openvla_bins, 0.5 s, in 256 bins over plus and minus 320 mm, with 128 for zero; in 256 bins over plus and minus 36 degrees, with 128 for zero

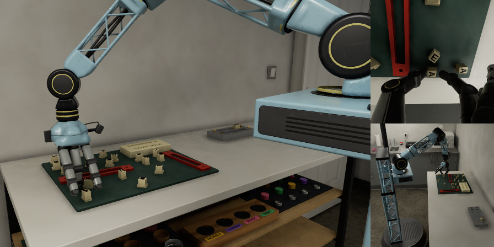R -328 162 872, 2 98 17, 59 13 -80, 30, tips 0 -27 176, 30 124 157, 0 26 178, -30 125 157. Base. Camera 395, 2 -98 -21

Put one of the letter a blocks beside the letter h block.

128 129 128 128 128 128 7 128 131 128 128 128 128 128 125 128 128 128 128 128 128 128
